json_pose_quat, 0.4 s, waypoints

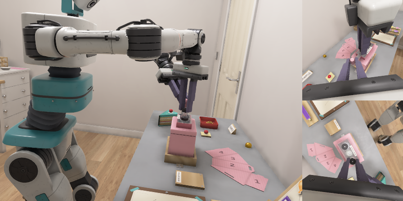R 521 -111 174, 0 0 -100, -66 75 0, 23. L 534 -37 178, 39 -63 -67, -85 -53 0, 20. Base. Camera 326 -923 396, 7 97 -24, 100 -5 8
{"right": {"position": [0.521, -0.111, 0.174], "rotation": [0.001, -0.353, 0.936, 0.001], "gripper": 0.023}, "left": {"position": [0.534, -0.037, 0.178], "rotation": [0.199, 0.798, -0.443, 0.356], "gripper": 0.020}, "base": [0.000, 0.000, 0.000]}

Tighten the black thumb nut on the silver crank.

{"right": {"rotation": [0.002, 0.077, 0.997, 0.000], "gripper": 0.000}, "left": {"gripper": 0.000}}
